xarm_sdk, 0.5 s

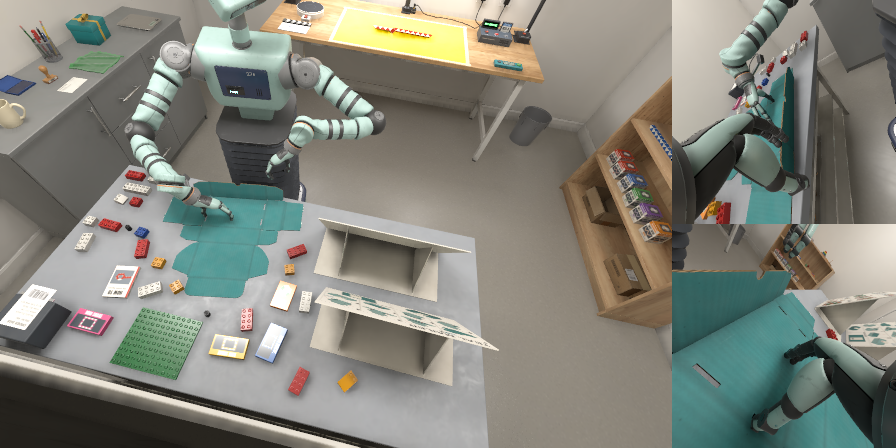R 520 -54 813, 1 2 -100, 0 100 2, 81, tips 12 -7 103, 18 89 104, 3 90 105. L 356 156 893, 2 0 -100, -53 85 -1, 52, tips 13 -8 105, 18 -71 105, 4 -74 105. Base. Camera 1166 348 1741, -57 3 -82, -5 100 7
right.set_servo_cartesian([520.0, -54.0, 813.1, 178.8, 0.5, -179.8])
right.set_gripper_position(850)
right.move_thumb(12.5, -7.5, 102.8)
right.move_index(17.8, 89.4, 104.1)
right.move_middle(2.7, 90.4, 104.9)
left.set_servo_cartesian([356.1, 155.7, 893.3, -179.3, 0.7, -147.7])
left.set_gripper_position(545)
left.move_thumb(12.9, -8.4, 104.9)
left.move_index(17.7, -71.4, 105.4)
left.move_middle(3.7, -73.8, 105.2)
base.move(0.0, 0.0, 0.0)

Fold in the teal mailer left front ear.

right.set_servo_cartesian([520.9, -55.2, 802.2, 179.1, 0.1, -179.4])
right.set_gripper_position(736)
right.move_thumb(7.6, -4.5, 102.8)
right.move_index(17.8, 89.0, 104.3)
right.move_middle(4.0, 88.3, 106.8)
left.set_servo_cartesian([352.4, 166.4, 893.6, -179.9, 0.0, -152.8])
left.set_gripper_position(611)
left.move_thumb(12.8, -3.6, 104.8)
left.move_index(17.7, -73.9, 105.4)
left.move_middle(3.7, -74.4, 105.5)
base.move(0.0, 0.1, 0.0)
